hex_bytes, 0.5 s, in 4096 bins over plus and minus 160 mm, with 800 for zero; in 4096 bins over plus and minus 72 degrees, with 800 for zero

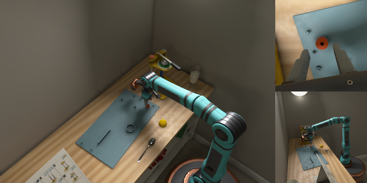R 68 1273 961, 0 100 0, -54 1 -84, 45. Base. Camera 1347, 0 77 64, 100 0 0

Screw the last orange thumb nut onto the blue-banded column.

7D480DA187F280482097C800800800
